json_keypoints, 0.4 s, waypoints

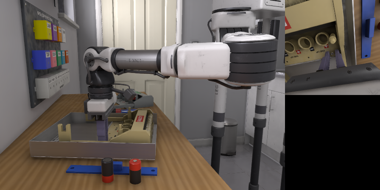R 673 -45 34, -1 -1 -100, 52 85 -1, 18. Base. Camera 861 565 278, -45 -87 -19, -89 46 -1
{"arm": {"points": [673.5, -44.4, 153.8, 662.5, -61.5, 34.0, 682.6, -28.7, 33.6]}, "base": [0.0, 0.0, 0.000]}

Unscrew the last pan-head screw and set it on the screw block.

{"arm": {"points": [673.4, -44.6, 153.9, 667.2, -53.8, 34.0, 677.8, -36.7, 33.9]}}
